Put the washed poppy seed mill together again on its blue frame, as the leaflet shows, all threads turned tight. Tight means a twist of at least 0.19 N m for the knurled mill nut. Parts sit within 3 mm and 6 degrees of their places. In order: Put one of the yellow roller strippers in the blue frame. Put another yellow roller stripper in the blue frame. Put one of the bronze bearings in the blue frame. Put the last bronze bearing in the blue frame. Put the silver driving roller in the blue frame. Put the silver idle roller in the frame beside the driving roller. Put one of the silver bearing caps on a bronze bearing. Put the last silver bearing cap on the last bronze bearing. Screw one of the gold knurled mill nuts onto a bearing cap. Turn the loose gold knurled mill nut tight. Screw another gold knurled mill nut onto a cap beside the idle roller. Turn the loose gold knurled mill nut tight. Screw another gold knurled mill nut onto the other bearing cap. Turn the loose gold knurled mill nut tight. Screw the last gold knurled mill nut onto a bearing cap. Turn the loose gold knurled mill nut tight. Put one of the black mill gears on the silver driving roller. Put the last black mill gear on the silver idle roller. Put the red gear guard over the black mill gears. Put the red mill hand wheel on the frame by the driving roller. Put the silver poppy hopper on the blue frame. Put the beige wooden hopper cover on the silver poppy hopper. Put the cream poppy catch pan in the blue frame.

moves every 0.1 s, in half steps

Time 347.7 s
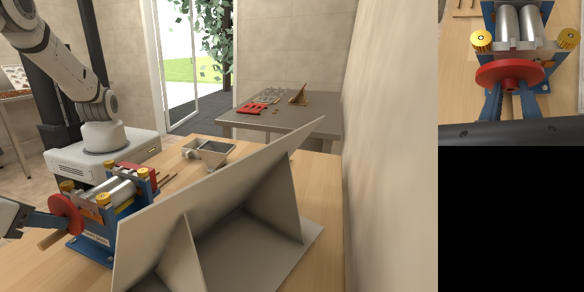C523 R421570339536570561590490458023e394476378

R507500514
R506498513
R504498514
R504498514
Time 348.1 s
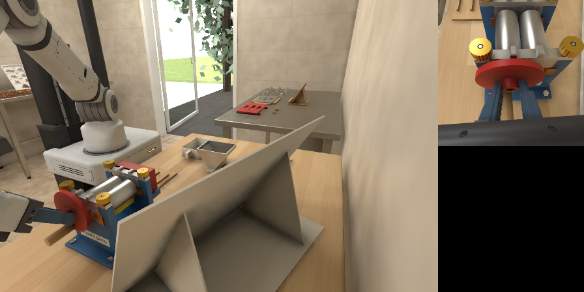C523 R422570341536570561590490458023e395474379

hold
hold
hold
R501500502500500500512
